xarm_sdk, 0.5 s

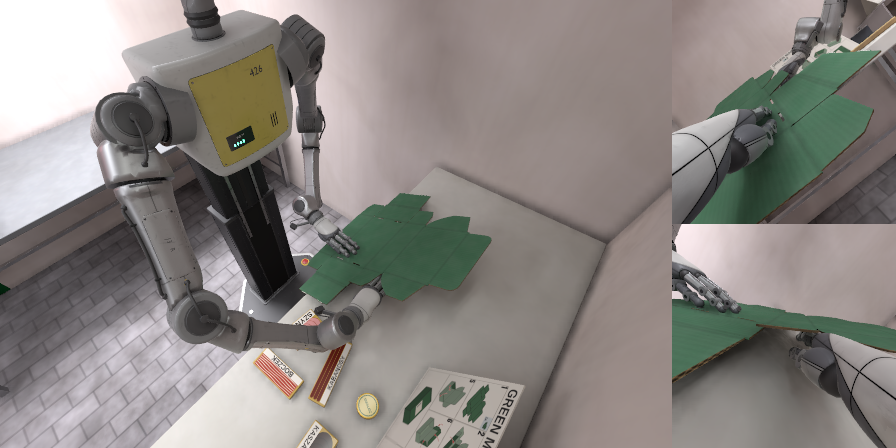R 489 23 805, -1 37 -93, -3 93 37, 40, tips 30 104 101, 28 154 105, 5 166 110, -19 156 105. L 255 128 741, 56 -3 -83, -82 11 -56, 37, tips 32 -109 95, 29 -155 104, 4 -168 107, -19 -157 104. Base. Camera 725 -343 1723, -45 45 -77, 75 66 -5
right.set_servo_cartesian([489.0, 22.7, 805.1, 158.5, -0.1, -178.2])
right.set_gripper_position(324)
right.move_thumb(30.4, 104.3, 101.5)
right.move_index(28.2, 154.5, 105.0)
right.move_middle(4.7, 165.8, 110.2)
right.move_ring(-18.8, 156.3, 105.1)
left.set_servo_cartesian([254.6, 127.9, 740.7, -145.7, 1.9, -96.0])
left.set_gripper_position(301)
left.move_thumb(31.6, -108.5, 95.2)
left.move_index(28.9, -155.3, 104.3)
left.move_middle(4.4, -167.6, 107.4)
left.move_ring(-19.1, -157.2, 104.4)
base.move(0.0, 0.0, 0.0)

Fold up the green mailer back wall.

right.set_servo_cartesian([480.5, 18.4, 803.7, 164.2, -0.1, -178.2])
right.set_gripper_position(329)
right.move_thumb(30.5, 104.3, 101.6)
right.move_index(29.1, 154.7, 104.7)
right.move_middle(5.1, 165.4, 109.9)
right.move_ring(-18.8, 156.1, 105.2)
left.set_servo_cartesian([241.8, 130.2, 755.6, -166.7, 0.8, -96.4])
left.set_gripper_position(331)
left.move_thumb(29.0, -100.6, 105.0)
left.move_index(28.7, -154.5, 104.1)
left.move_middle(4.4, -159.3, 116.7)
left.move_ring(-18.4, -155.9, 106.0)
base.move(0.1, 0.1, 0.0)
